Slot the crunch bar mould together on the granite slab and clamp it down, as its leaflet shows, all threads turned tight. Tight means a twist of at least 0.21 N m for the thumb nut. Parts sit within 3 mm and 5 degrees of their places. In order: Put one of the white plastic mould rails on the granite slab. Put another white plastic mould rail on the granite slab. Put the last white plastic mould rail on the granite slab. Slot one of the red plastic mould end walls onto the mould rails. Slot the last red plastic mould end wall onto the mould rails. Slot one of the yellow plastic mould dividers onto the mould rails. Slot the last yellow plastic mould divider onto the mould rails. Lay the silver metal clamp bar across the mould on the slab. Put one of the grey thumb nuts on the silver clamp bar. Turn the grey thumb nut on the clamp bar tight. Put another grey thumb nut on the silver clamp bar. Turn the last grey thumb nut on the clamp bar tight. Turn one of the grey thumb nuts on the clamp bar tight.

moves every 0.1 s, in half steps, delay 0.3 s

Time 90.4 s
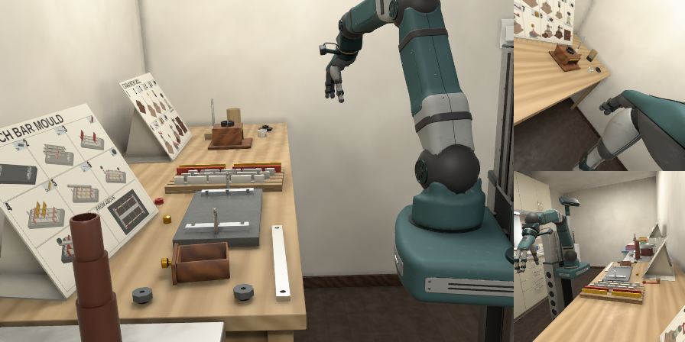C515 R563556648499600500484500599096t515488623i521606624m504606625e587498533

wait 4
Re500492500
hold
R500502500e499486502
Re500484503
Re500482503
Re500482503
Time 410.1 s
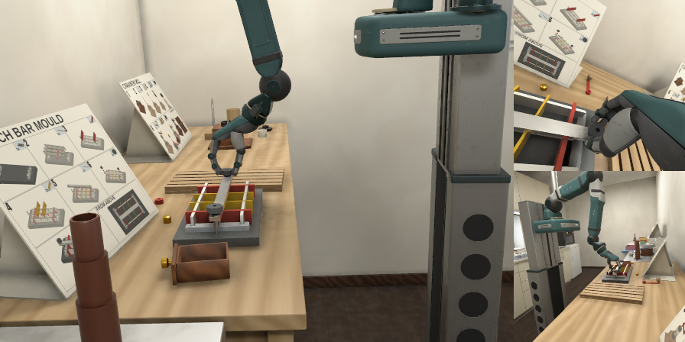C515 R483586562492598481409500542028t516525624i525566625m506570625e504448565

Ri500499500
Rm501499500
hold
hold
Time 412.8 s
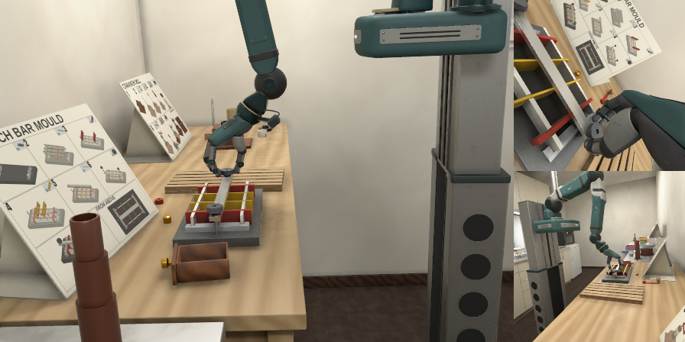C515 R483586562497598520401500485028t515524624i524567625m507568625e504446560

R502500501t501521495i498492497m500490496
Rt502522494i498490496m500489496
R502500501499502502500t502524492i498488496m499488495
R500500503492512501500t502526491i498486495m499486494
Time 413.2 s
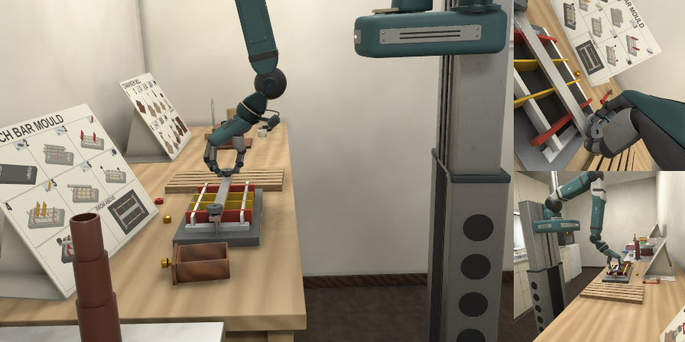C515 R483586562497598520401500485026t515524624i524564626m506566625e504446560

R499498504483524498500t501524492i498488496m499487495
R498498506480530498500t502527490i498486495m500485494
R499498507479532500500t504530488i498485495m500483493
R501498508477532501500t506534486i497484494m499482492
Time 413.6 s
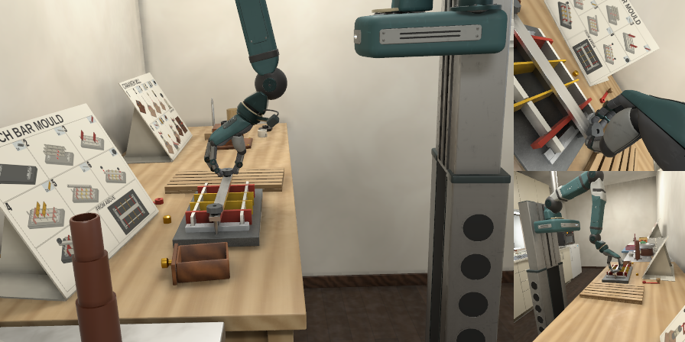C515 R483586562498598517401500489023t515527624i524564625m506566625e504446561

R501500508479532503500m499481492
R503500508478532504500t508534486
R503500508479532506500t509534486m499481492
R505500510479532506500
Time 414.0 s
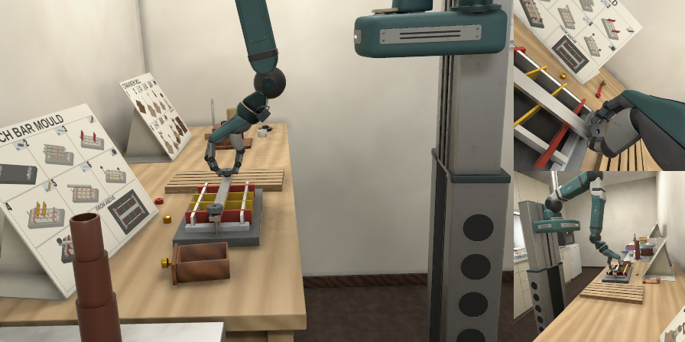C515 R483586562500600500401500515022t511527624i524562625m506566625e504446562

R505500510479532506500t512534486
R505500507486520504500
hold
Rt513534485m498480491
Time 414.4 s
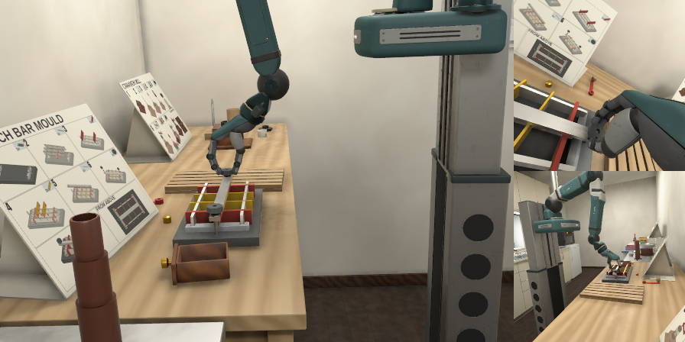C515 R483586562493599485407499537022t510527624i523562625m508567625e504447564

hold
hold
R502500501500500500500t514534485
hold
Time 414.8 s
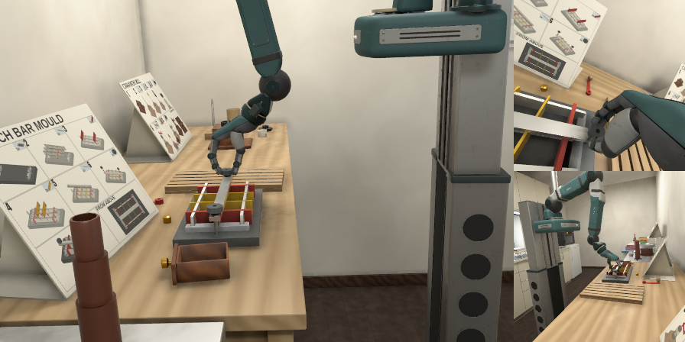C515 R483586562491598482409500542022t510528624i523563625m507567625e504448565

hold
hold
R500500500500500500500
hold
hold
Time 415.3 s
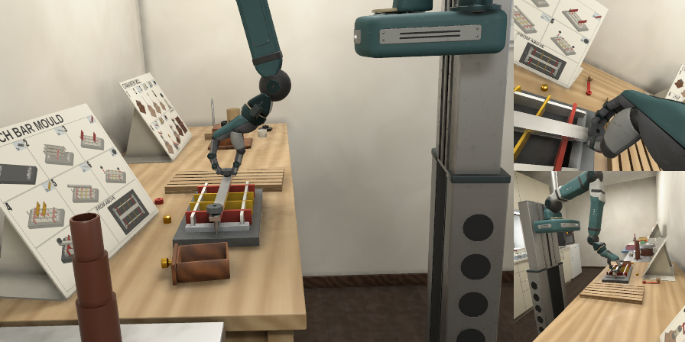C515 R483586562491598482409499541022t512528624i523563625m507567625e504448565

hold
Rt509525491i499489496m498485494
Rt503507499i500497499m499495499
Rt500499500i500501500m500501500
Rt500497500i499504500m501503500
Rt501496500i499505500m501504500
hold
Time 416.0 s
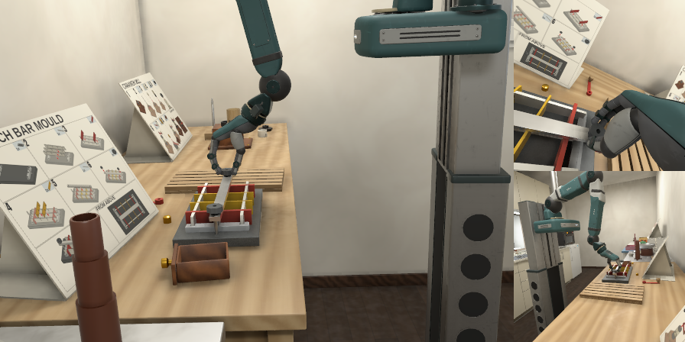C515 R483586562491598483409499540023t513527624i524563625m506567625e504448564

Ri500502500m500502500
Rt501499500i501502500m500499500
Rt502500500i501502500m499499500
hold
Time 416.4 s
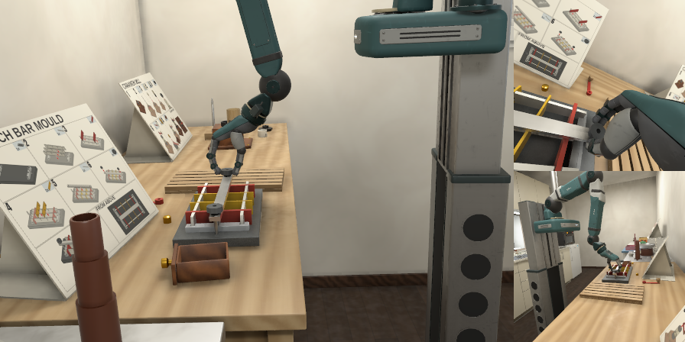C515 R483586562491598482409499541032t513523624i523568625m507572625e504448565

Ri500502500
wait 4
R502500504500502500500
R502500504497504500500
R500500503
hold
hold
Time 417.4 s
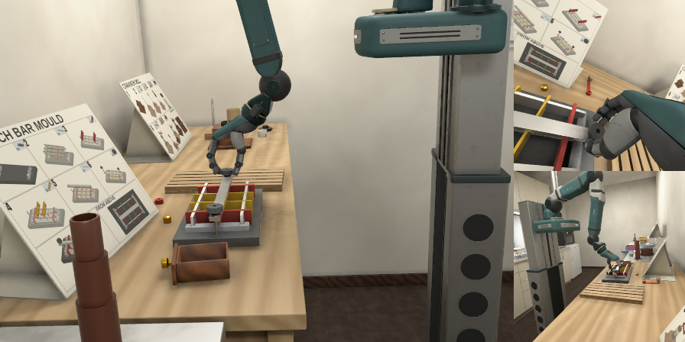C515 R483586562491598482409499542034t515522624i523571625m506571625e504448565

R503500500512484495500
R503500500524466491500
R501500496535450491500
R499500492542438492500
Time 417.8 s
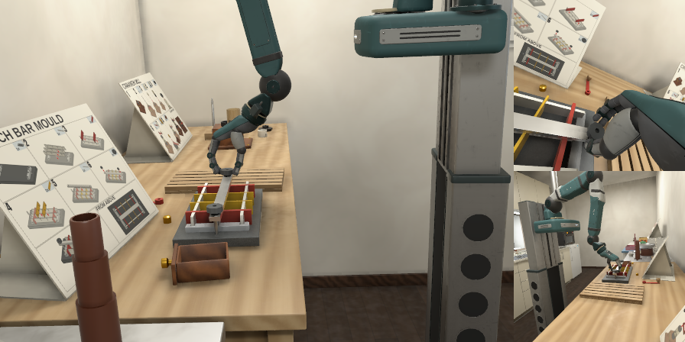C515 R483586563492598482409500541034t515522624i523571625m506571625e504448565

R499500492541442496500
R501500493533454499500
R501500496518472500500
hold
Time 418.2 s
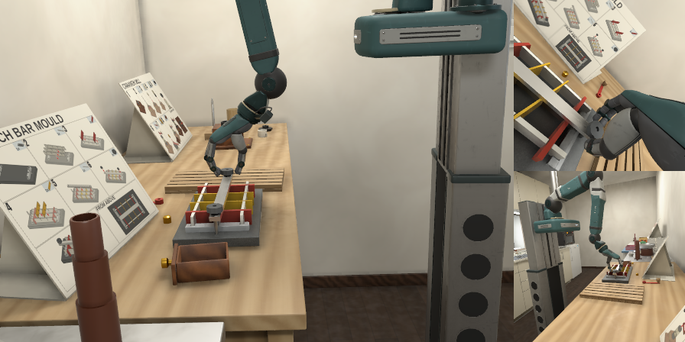C515 R484586563500600505400500508034t515522624i523571625m506571625e504446563

hold
hold
hold
hold
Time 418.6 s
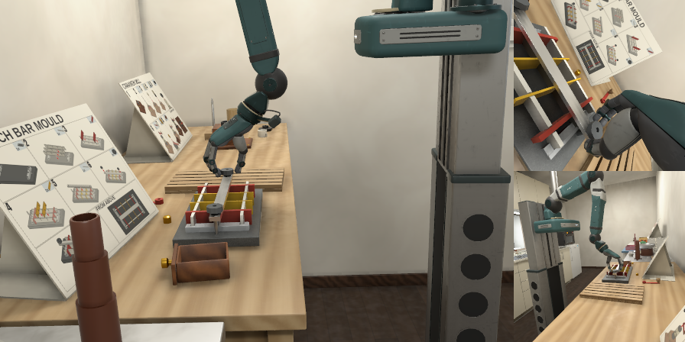C515 R484586562497598520401500485034t515522624i523571625m506571625e504446561

hold
R501500498
hold
R500500500
hold
Rt500504500i500496500m500496500
R498498499
Rm500495500
R500500500t500503501i500496501m500501500
Rt500498501
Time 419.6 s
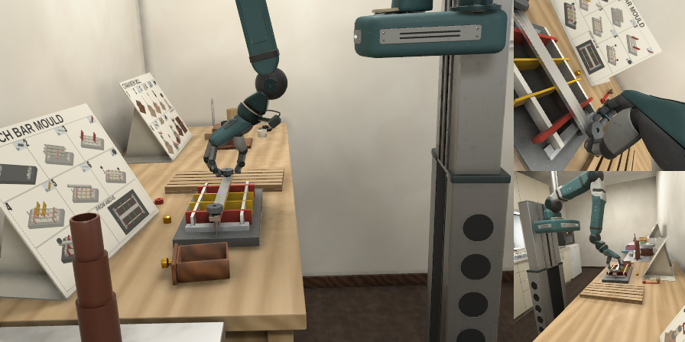C515 R484586562497598520401500485030t515524624i523569625m506570625e504446561

Ri500495500
Rt501512497i499495498m500492498
Rt502522493i499490496m500488496
R500500503496506502500t503525492i499489496m500487496
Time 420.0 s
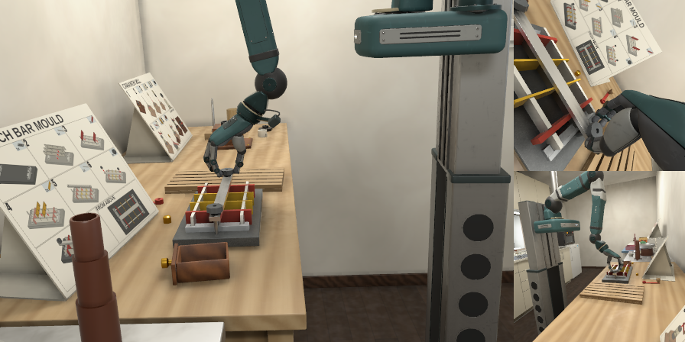C515 R484586562497598520401500485028t515525625i524566626m506570626e504446560

R500498503487520499500t503525491i498488496m499488495
R499498504480528498500i498488496m499487495
R499498504479530500500t504526491i498487496m499486495
R499498504479532500500t506530489i498485495m499485494
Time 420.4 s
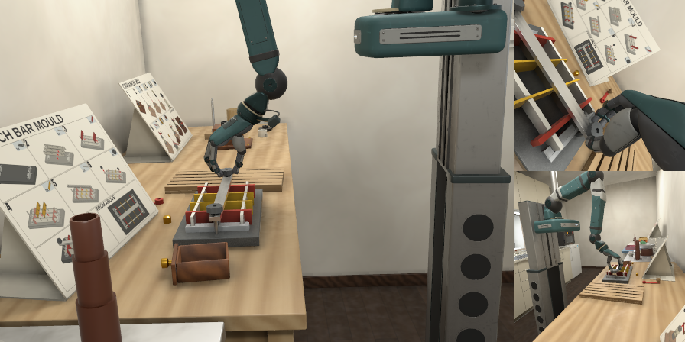C515 R484586562498598518401500489023t515528624i524565625m507567625e504446561

R499498507479532503500t508533486i497485494m499483493
R501498508480532504500t510534485i497485494
R502500507480532504500m500482493
R503500508479532506500t513534486
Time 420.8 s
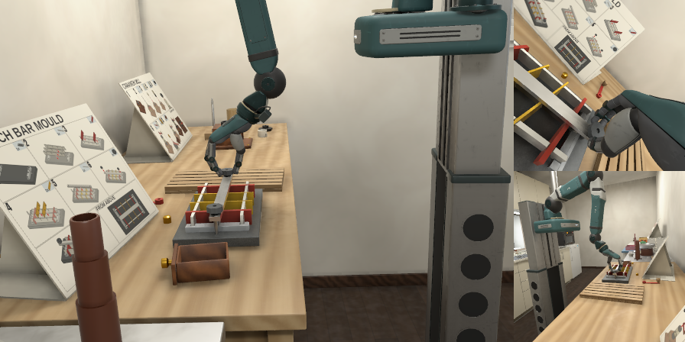C515 R483586562500600503400500509022t511528624i525563625m506567625e504446562

R502498510478532507500
R503500508483526507500t515533486m498480492
hold
hold
